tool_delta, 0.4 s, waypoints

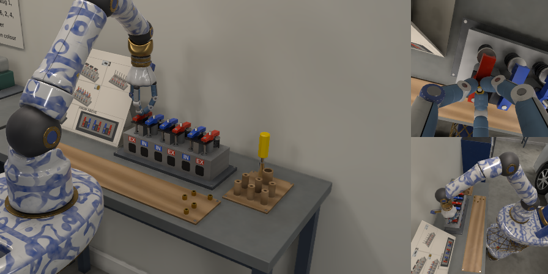R -180 593 1445, 0 100 0, 71 0 -70, 5, tips 0 -11 146, 10 4 146, -8 7 146. Base. Camera 737, 2 43 90, 100 -4 0

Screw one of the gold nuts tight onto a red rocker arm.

R500500499500500513531t501528479i462484465m530472466 B500500500
